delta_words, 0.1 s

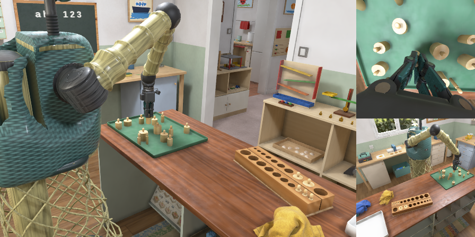R -158 618 1675, 0 100 0, 42 0 -91, 6. Base. Camera 727, 1 36 93, 100 -3 0

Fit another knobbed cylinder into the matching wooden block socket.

R right 21 up 34 near 21 tipaway 0 close 6 B500500500
